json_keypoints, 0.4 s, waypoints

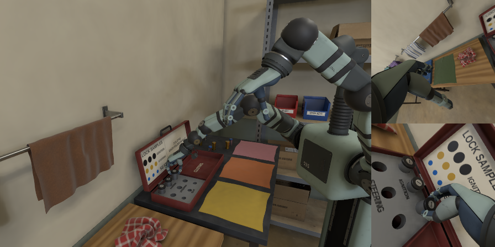R 650 -273 65, 3 -1 -100, 99 -16 3, 26, tips 14 18 104, 20 57 105, 6 56 105, -8 36 47. L 520 213 472, 0 0 -100, -100 0 0, 81, tips 13 10 103, 18 -89 104, 3 -89 105, -11 -90 102. Base. Camera 734 672 616, -14 -94 -30, -99 16 -2
{"right": {"points": [647.1, -271.5, 184.7, 627.8, -269.3, 64.1, 672.7, -276.7, 65.4], "thumb": [13.7, 18.3, 104.5], "index": [20.1, 56.8, 105.4], "middle": [6.0, 56.2, 105.2], "ring": [-8.2, 36.1, 46.5]}, "left": {"points": [520.5, 213.0, 591.8, 469.9, 213.0, 471.9, 570.5, 213.0, 471.7], "thumb": [12.6, 10.3, 103.3], "index": [17.7, -89.0, 104.3], "middle": [3.4, -89.5, 105.3], "ring": [-10.5, -90.1, 102.1]}, "base": [0.0, 0.0, 0.000]}

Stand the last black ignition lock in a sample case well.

{"right": {"points": [646.8, -271.9, 175.2, 634.9, -270.9, 54.8, 665.2, -275.9, 55.7], "thumb": [15.2, 33.4, 101.3], "index": [18.8, 48.5, 103.3], "middle": [5.6, 49.2, 102.5], "ring": [-8.2, 35.2, 47.2]}, "left": {"points": [520.5, 213.2, 591.6, 470.1, 213.3, 471.6, 570.7, 213.3, 471.6]}, "base": [-0.3, 0.0, 0.000]}
